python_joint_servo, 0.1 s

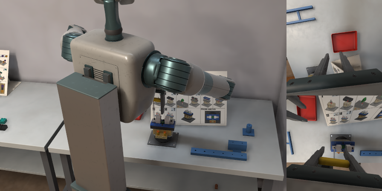R joints 58 8 -87 121 -118 104 93, 366 56 1031, 0 0 -100, 26 -96 0, 79. L joints 71 50 -103 123 64 -75 11, 451 238 978, 0 0 -100, 92 39 0, 42. Torso joints 931. Base. Camera -837 -801 2019, 68 52 -52, 59 -81 -4
right.servo_j([1.020, 0.141, -1.512, 2.111, -2.068, 1.824, 1.621])
right.gripper.move(0.079)
left.servo_j([1.244, 0.864, -1.800, 2.147, 1.115, -1.301, 0.197])
left.gripper.move(0.042)
torso.move(0.931)
base.move(0.000, 0.000, 0.000)

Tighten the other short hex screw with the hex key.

right.servo_j([1.129, 0.141, -1.618, 2.114, -2.011, 1.704, 0.969])
right.gripper.move(0.069)
